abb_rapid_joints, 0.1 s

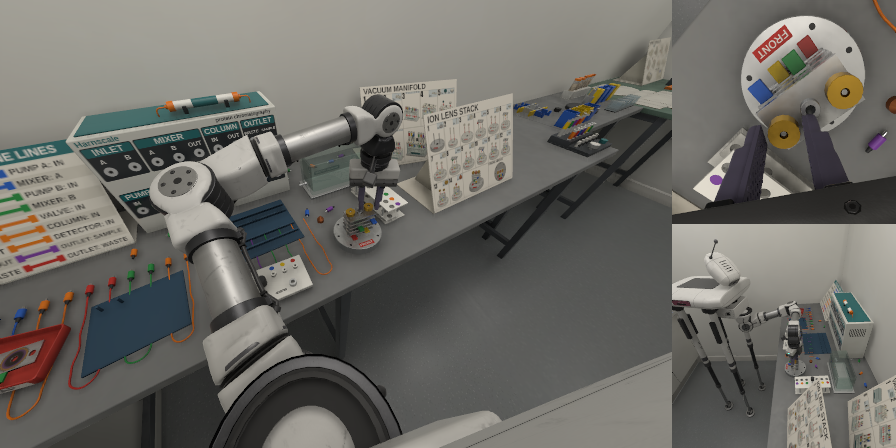R joints -25 103 79 103 74 98 116, 664 -225 115, 0 0 -100, 28 96 0, 30. Torso joints 611. Base. Camera 248 -21 504, 67 -18 -71, -26 -96 0
MoveAbsJ [-25.5,103.4,78.7,103.2,74.2,97.7,116.3], vmax, fine, tool0;
g_MoveTo 30.5;
Set_torso [611.3];
Set_base [0.0,0.0,0.0];

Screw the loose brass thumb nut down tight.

MoveAbsJ [-26.2,106.8,81.3,103.3,71.5,94.3,87.4], vmax, fine, tool0;
